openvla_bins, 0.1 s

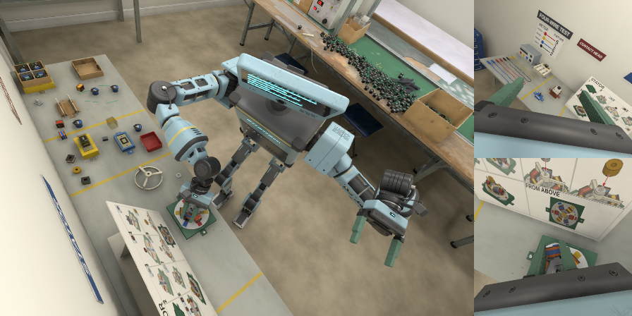R -179 213 910, -39 86 33, -91 -42 2, 25. L 355 242 662, -50 81 -31, -82 -55 -12, 110. Base. Camera 968, 23 -56 -79

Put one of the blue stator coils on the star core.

125 135 130 128 128 128 1 128 128 128 128 128 128 255 128 128 128
